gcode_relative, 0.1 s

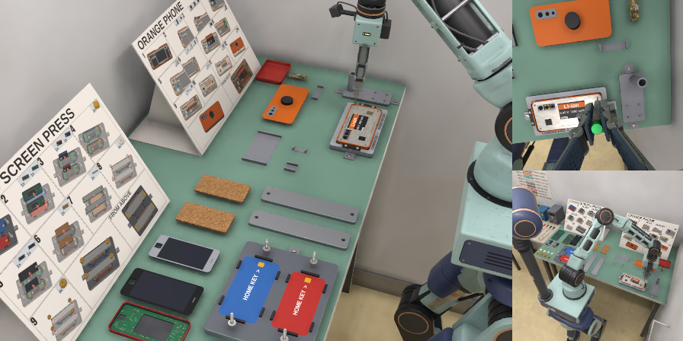R 382 -366 97, 2 0 -100, 14 -99 1, 11. Base. Camera 178 984 933, 25 -72 -64, -94 -34 2

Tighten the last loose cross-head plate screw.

G91 G1 X0.0 Y0.0 Z0.0 A0.0 B0.0 C0.0 S0.0
